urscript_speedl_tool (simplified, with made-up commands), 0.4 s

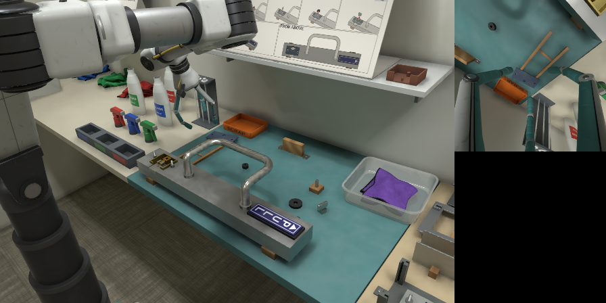R -124 537 1103, 21 95 22, -81 5 59, 88, tips 0 -50 200, 43 25 199, -43 25 199. Base. Camera 672, -4 52 85, 100 8 0

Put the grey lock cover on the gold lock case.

speedl(in_tool([-0.173, -0.023, 0.170, 0.02, -0.16, -0.06]), a=5)
rq_move(127)
set_thumb([0.000, 0.000, 0.000])
set_index([0.000, 0.000, 0.000])
set_middle([0.000, 0.000, 0.000])
set_base([0.000, 0.000, 0.000])
